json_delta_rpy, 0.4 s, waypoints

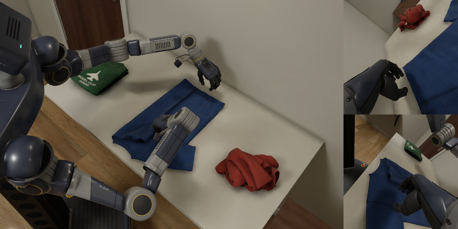R 452 42 894, 0 -1 -100, -52 86 -1, 39, tips 15 20 125, 21 74 125, 4 74 125, -13 75 122, -28 77 109. L 687 315 885, 12 10 -99, -65 76 0, 33, tips 15 -23 124, 21 -70 125, 4 -72 125, -13 -71 122, -28 -73 109. Base. Camera 389 -673 1897, 9 63 -77, 99 -13 0

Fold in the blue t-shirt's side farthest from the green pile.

{"right": {"position": {"x": 80.0, "y": -77.0, "z": -39.3}, "rotation": {"roll": 0.5, "pitch": 0.2, "yaw": -6.8}, "thumb": {"thumb_x": 0.1, "thumb_y": -0.3, "thumb_z": 0.0}, "index": {"index_x": 0.0, "index_y": -0.2, "index_z": 0.7}, "middle": {"middle_x": 0.0, "middle_y": 0.5, "middle_z": 0.0}, "ring": {"ring_x": 0.0, "ring_y": 0.5, "ring_z": 0.0}, "little": {"little_x": 0.0, "little_y": 0.5, "little_z": 0.0}}, "left": {"position": {"x": 54.3, "y": -65.8, "z": -34.2}, "rotation": {"roll": 2.0, "pitch": -2.0, "yaw": 1.1}, "grip": 0.35, "thumb": {"thumb_x": 0.1, "thumb_y": 1.2, "thumb_z": -0.1}, "index": {"index_x": 0.0, "index_y": -0.5, "index_z": -0.1}, "middle": {"middle_x": 0.0, "middle_y": 0.3, "middle_z": 0.0}, "ring": {"ring_x": 0.0, "ring_y": 0.1, "ring_z": 0.0}, "little": {"little_x": 0.1, "little_y": 0.2, "little_z": 0.0}}, "base": {"forward": 0.0, "left": -0.1, "turn_left": 0.0}}
